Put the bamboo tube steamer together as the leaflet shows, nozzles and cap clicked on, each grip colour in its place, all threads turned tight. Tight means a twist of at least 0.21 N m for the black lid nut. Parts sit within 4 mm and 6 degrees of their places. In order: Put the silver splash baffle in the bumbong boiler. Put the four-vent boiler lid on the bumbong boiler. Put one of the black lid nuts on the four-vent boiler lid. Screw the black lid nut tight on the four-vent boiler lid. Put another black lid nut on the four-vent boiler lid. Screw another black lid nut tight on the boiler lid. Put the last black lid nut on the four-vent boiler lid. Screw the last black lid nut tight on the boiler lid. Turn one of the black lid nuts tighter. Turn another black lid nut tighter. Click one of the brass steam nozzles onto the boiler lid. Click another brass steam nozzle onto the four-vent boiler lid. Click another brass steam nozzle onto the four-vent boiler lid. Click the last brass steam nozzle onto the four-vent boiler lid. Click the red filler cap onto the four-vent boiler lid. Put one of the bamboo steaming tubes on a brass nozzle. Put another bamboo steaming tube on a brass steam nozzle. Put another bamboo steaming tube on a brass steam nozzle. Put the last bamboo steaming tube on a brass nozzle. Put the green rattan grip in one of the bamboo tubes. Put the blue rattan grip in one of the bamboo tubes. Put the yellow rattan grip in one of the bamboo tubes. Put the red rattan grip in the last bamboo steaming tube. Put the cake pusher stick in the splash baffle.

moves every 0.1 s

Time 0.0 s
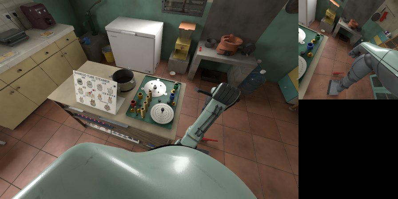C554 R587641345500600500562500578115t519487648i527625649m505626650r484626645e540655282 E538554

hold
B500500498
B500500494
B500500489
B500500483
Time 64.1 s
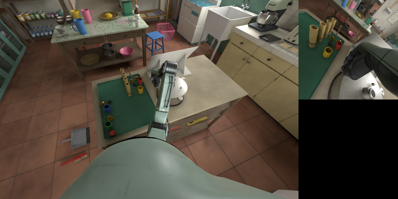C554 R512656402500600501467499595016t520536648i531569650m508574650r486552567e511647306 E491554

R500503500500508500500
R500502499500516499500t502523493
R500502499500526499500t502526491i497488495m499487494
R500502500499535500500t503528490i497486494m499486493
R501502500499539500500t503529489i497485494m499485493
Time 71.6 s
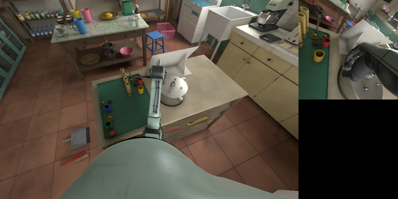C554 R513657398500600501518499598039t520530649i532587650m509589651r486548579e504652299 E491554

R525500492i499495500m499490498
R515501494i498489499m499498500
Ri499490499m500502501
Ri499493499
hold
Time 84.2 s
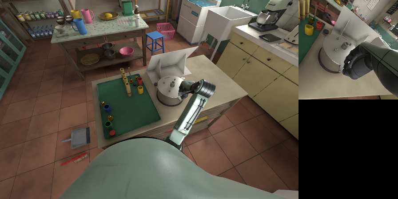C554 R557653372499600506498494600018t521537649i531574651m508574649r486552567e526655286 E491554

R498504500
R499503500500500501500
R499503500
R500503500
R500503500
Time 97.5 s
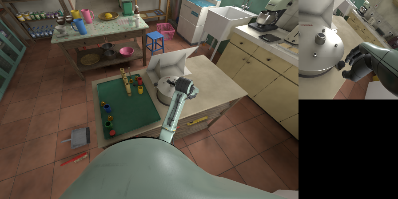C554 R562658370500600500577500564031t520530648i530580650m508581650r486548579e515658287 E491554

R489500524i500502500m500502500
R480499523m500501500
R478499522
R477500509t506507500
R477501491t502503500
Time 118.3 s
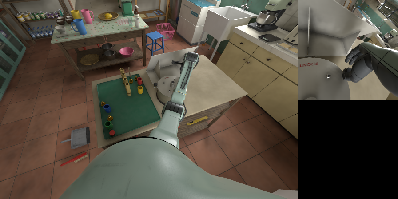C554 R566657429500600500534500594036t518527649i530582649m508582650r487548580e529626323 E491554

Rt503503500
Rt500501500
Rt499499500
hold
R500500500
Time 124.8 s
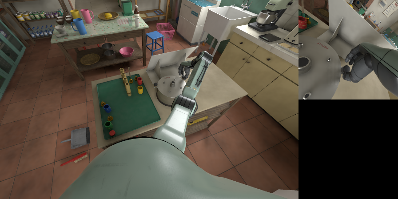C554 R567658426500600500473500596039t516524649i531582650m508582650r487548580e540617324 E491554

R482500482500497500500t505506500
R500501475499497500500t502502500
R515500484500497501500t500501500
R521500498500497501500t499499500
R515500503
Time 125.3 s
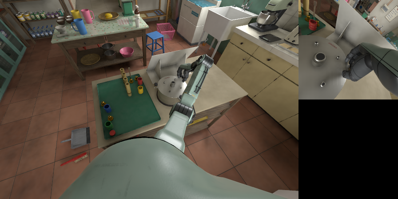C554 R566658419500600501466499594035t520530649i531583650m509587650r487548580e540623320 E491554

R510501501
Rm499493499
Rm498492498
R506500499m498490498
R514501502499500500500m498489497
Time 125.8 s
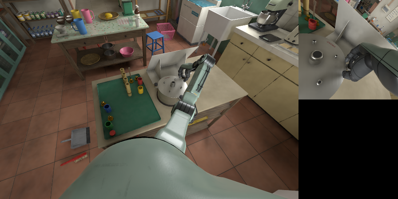C554 R568658419500600501466499594037t520530649i531583650m509589651r487548580e541621320 E491554

R522501505499499500500m499487497
R525500506500498500500m499486496
R524500506500498499500
R509499507i498492499m500501500
R490499508i499491499m501506502
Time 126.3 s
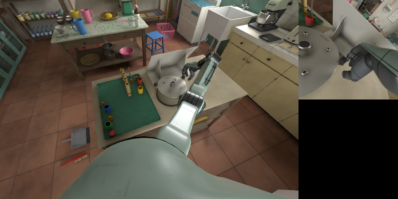C554 R576658423500600500463500593032t519529649i531585650m507576648r487548580e547609325 E491554

R482500504m501507502
R484500498i500497499
R490500496i500501500
R495500497i500502500
R498500498i500503501
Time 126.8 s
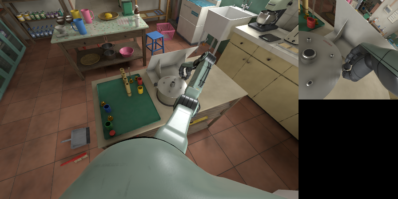C554 R570658423500600500463500593033t519529649i530581650m508583650r487548580e543615324 E491554

hold
hold
hold
hold
hold
R501499500t500502500i500497500m500499500
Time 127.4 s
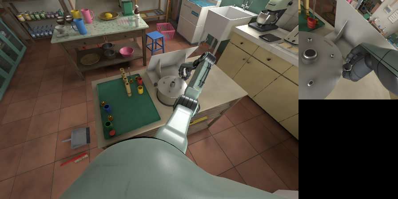C554 R569658423500600500463500593034t519529649i530583650m508583650r487548580e543615323 E491554

Rt500505500i500494500m500496500
R500499499i500494500
Rt500504500i500494500m500495500
Rt500504500m500496500
R500500500t500504500i500499499m500499500
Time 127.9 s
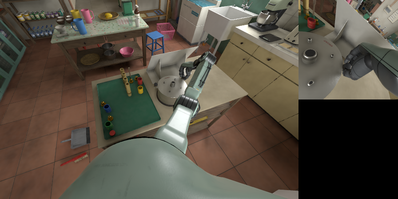C554 R570658423500600500463500593022t520536649i531576651m508577650r487548580e543615323 E491554

Rt500504500i500500499m500501500
Rt500505499i500494499m500497499
Rt501516495i499487497m500490497r500500497
R500500500500501500500t503527490i497482495m499484494r500500496
R500500500500508500500t503530488i497482493m499484493
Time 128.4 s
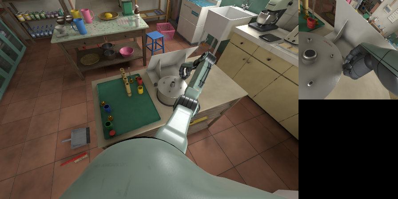C554 R570658423500600500465500594018t520538648i531574650m508576650r487548577e543615323 E491554

R500500499500515500500t503531488i497482494m499484494r500500497
R500500500500518500500r500500497
R501500500500519500500t505530488m499484493r500500497
R501500499500519500500r500501497
R501500499500519500500r500501497
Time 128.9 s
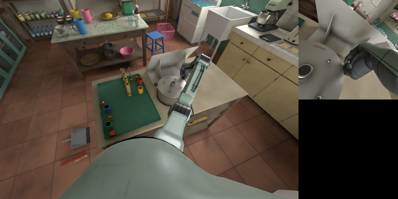C554 R570658423499600500499500600017t518539648i532573650m507576650r487549572e537624320 E491554

R501500500500519499500
R501500500500517499500t507530488r500501497
R501500500500510500500
hold
R502500499499501499500i496482493r500502498
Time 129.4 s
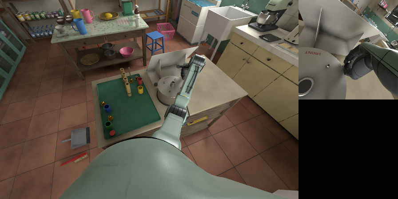C554 R569658423499600501519499598016t518539648i532573650m507576650r487550569e533628319 E491554

hold
R501500500
R501500500500500500500
R501500499500501500500
R501500500500507500500t508530488i495482493
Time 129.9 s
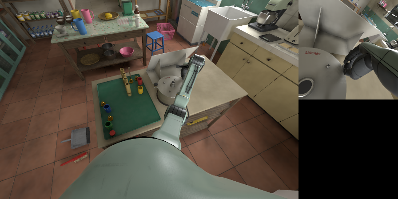C554 R569658423500600500521500598016t518539648i533573650m507575649r486552567e533628319 E491554

R500500500500514500500
R500500500500518500500
R501500500499518500500
R501500499499518500500
R501500499500518499500t509531488
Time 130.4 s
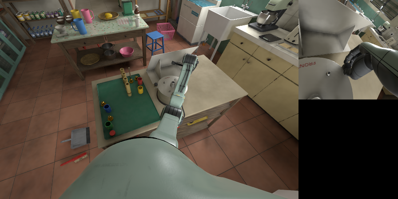C554 R569658423499600501552500586016t517539648i532573650m507575649r486552567e528630319 E491554

R501500499500518499500
R501500499499518500500
R501500499499519500500
R502500499499519499500t511531488
R502500499499518499500
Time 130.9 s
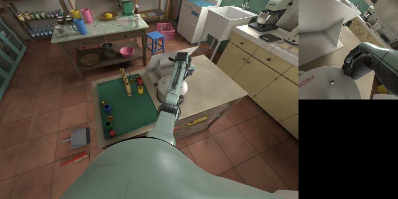C554 R569658423500600500577500564016t517539648i532573650m507576649r486552567e524629322 E491554

R502500498500519500500
R502500498500519500500
R502500498499517500500t513531487i495482493
R502500498499511500500
hold
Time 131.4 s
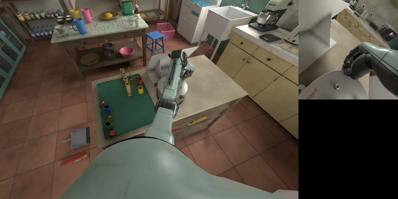C554 R569658423500600501591500542016t516539648i531572650m507576649r486552567e521625326 E491554

R502499497499502500500
hold
Rt515532487
hold
R500499499500500500500
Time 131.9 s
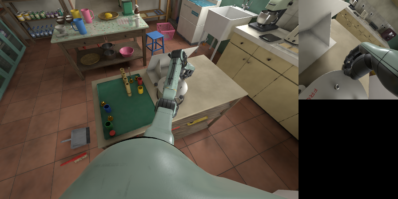C554 R569658423500600501591500542016t516539648i531572650m507576649r486552567e521624326 E491554

hold
hold
Rt516532487i496481493
R500499500500500500500
hold
hold
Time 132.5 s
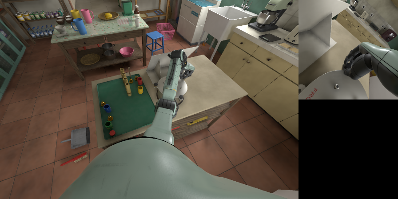C554 R569658423500600501590499543016t517539648i531573650m507575649r486552567e521625326 E491554

hold
R500500500500500500500
Rt517532486
hold
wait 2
Rt510518494i497489496m500491496
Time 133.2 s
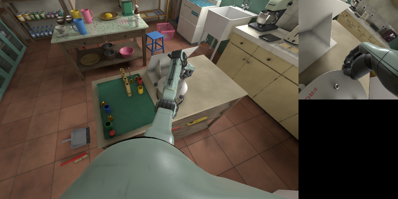C554 R569658423500600501590499544017t518538648i531573650m507575649r486552567e521625326 E491554

Rt501502500i500499500m500499500
Rt499500500i500501500m500501500
Rt497499500
Ri500501500m500501500
Rt498499500i500501500
Rt498496500i500505500m500504500
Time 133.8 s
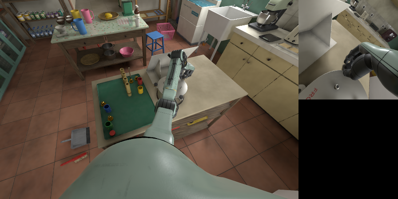C554 R569658424500600501590499543022t518536648i532575651m507578650r486552567e521625326 E491554

Rt500492499i500510499m501508499r500498505
Rt501493500i499509499m501508500r500496508
Rt502497500i499504499m501503500r500497509
R500500500499495500500i499500500m501499500r500499507
R500500499499481500500m500497500
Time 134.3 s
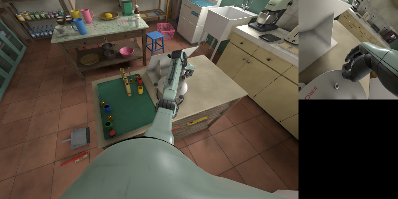C554 R569658424500600500587500549036t519529648i531583650m508584649r487549577e521625326 E491554

R501500498499469500500m500498500r500500503
R501500498500464500500
R501499499501467501500
R501499499501481501500
hold
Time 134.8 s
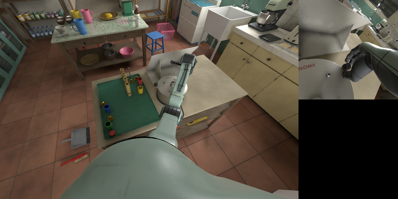C554 R569657423500600500553500585035t519529648i531583650m508583650r487548580e527630320 E491554

hold
hold
hold
hold
R501501499
hold
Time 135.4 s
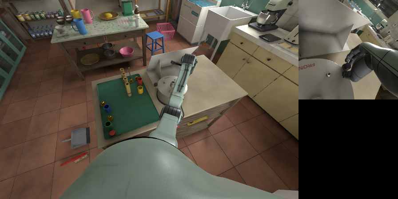C554 R569658423500600500553500585035t519529648i531583650m508583650r487548580e527630320 E491554

hold
Rt501499500
Rt501503500i500497500m500497500
Rt500504500i500496500m500496500
Ri500496500m500496500
Rt500503500i500496500m500496500
Rt500503500i500496500m500496500
Ri500499500m500496500
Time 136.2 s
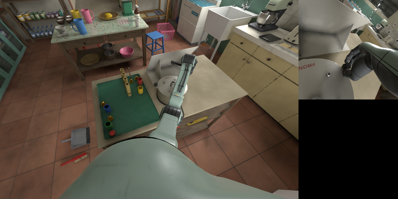C554 R569658423500600500553500585025t519534648i531578650m508578650r487548580e527630319 E491554

Rt500503500i500501500m500501500
Rt500503500
Rt500503500
Rt500501500i500499500m500499500
Rt501512496i499493498m500492497r500500498
Rt502524492i498487496m499487495r500500496
Rt503530488i498484495m499484493
R500499500m499486494r500500496
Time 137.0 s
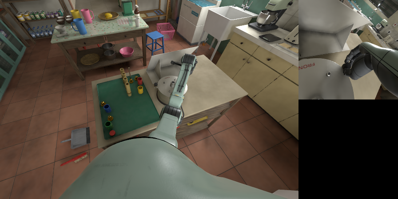C554 R569658423500600500553500585018t520539648i530577649m507576649r487548576e527630319 E491554

Rm500486494r500500497
Rr500500497
Ri498485495r500501497
Rr500501497
hold
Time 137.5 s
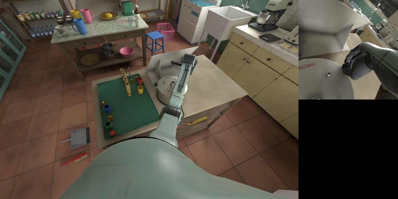C554 R569658423500600500553500585018t520539648i531577649m508575649r487549571e527630319 E491554

Rr500501497
hold
hold
R500499501500506500500r500502499
R500499501500513500500
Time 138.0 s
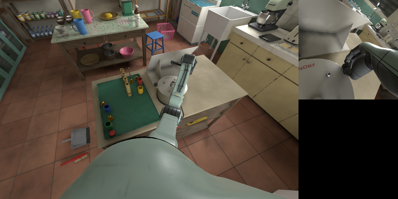C554 R569658423500600500556500583018t520539648i531576649m508575649r487551568e527630320 E491554

R500499501500517500500
R500499500500519500500
R501499500500519499500
R501499500499519499500t508529489i497487496
R501499499499520500500
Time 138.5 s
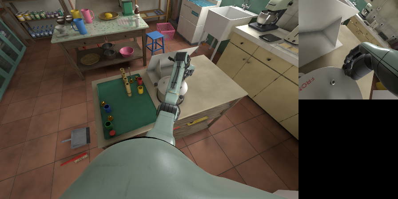C554 R569658423500600500581500559017t513540647i532574649m508576649r487552568e523628323 E491554

R502499499500519500500t512529489m499484494
R502499499500513500500
R501499499499506500500t515529489m499486494
hold
R500499499
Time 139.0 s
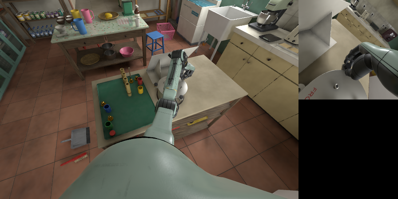C554 R569658423500600500590500543016t512540647i532574649m507575649r487552568e521624326 E491554

Rt517529488
R501499499500501500500
Rt515526491i497488496m500487495
R501499499500503500500t507512497i498495498m500494498
R501499499500506500500t499500500i499500500m500501500
R500499500499507500500t500499500i500501500
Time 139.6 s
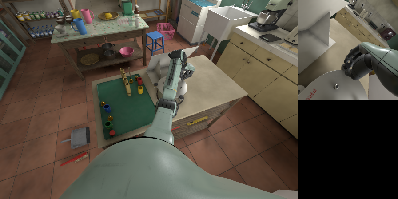C554 R569658423500600501592500539017t513539647i532576649m507574649r487552568e521624327 E491554

R499499500499507500500m500502500
R499500500500506500500t501500499i500500499m500502500
R500500500500505500500t501499500i500501500m500503500
R500500500t502494500i499505500m500506500r500499502
R500500500500501500500t505491501i499508500r500498506
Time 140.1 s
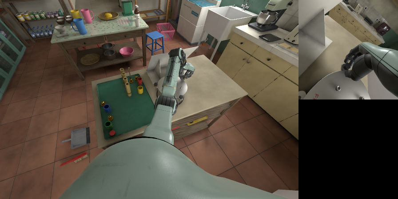C554 R569658423500600500595500530024t512536647i532578649m507579649r487552568e520621329 E491554

Rt506493501i499505500m501503501r500499506
Rt505497501r500499507
Ri499499501r500499506
Rr500498505
Rm500501500
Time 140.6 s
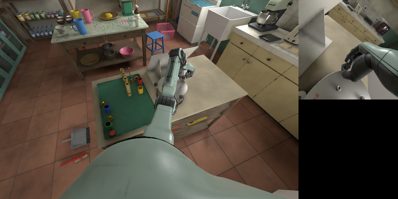C554 R569658423500600500596500530034t519529648i531583650m508582650r487549578e520621329 E491554

R499493500
R498484499
R495480498500495500500
R491482497500487500500
R488486495500483500500
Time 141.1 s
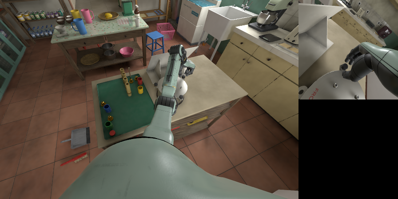C554 R567650422500600500592500539034t519529648i530582650m508583650r487548579e520623328 E491554

R486489494500482500500
R484491494499482500500
R483493494499482501500
R482494494500482501500
R482496493500482501500
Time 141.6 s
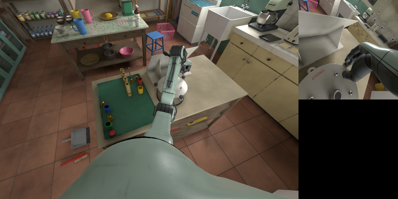C554 R558645419500600500574500568034t519529648i530582650m508583650r487548579e519630322 E491554

R482497493500482500500
R482498493500482500500
R482499493500482501500
R482499493499482501500
R482499493499482501500
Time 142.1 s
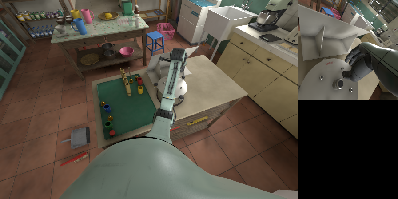C554 R548644415501600500546499589034t519529648i530582650m508583650r487548579e518636318 E491554

R481500493500482501500
R481500493500482501500
R481499493500482501500
R481500493500482501500
R482500493499483501500
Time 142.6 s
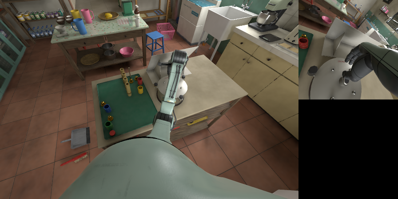C554 R537644411500600501512499599034t519529648i530582650m508583650r487548579e518639314 E491554

R482499493499483500500
R482499494500482500500
R482499493500482501500
R482499493500482501500
R482500493499482501500
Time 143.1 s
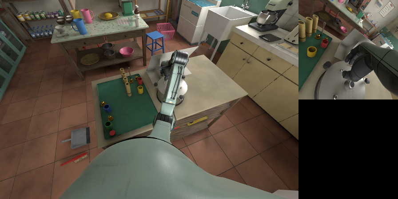C554 R527643407501600501478499597034t519529648i530582650m508583650r487548579e518639314 E491554

R481500493499482501500
R481500494500482501500
R482500494500482501500
R483501493499483500500
R484503494500484500500
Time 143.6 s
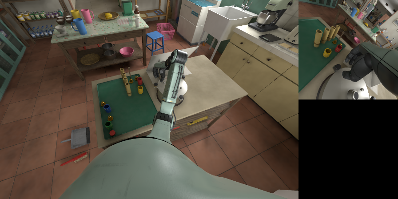C554 R517644403501600500446500584034t519529648i530582650m508583650r487548579e518638315 E491554

R487507496500488501500
R492510497499493501500
R496508498
hold
hold
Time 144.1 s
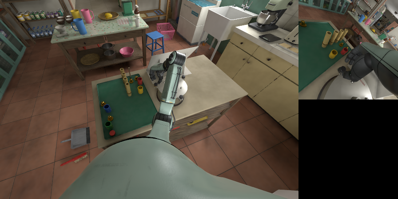C554 R513647402500600500436500577034t519529648i530582650m508583650r487548579e517639314 E491554

hold
hold
R503507503
R506514506
R508517507
R508516508
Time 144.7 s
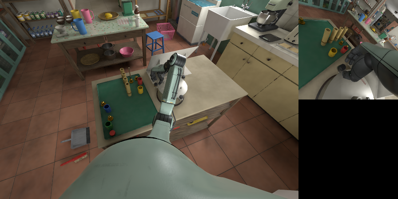C554 R515652404500600500436500577034t519529648i530582650m508583650r487548579e518639314 E491554

R507514506
R506511506
R500506508
R492502510
R484501500
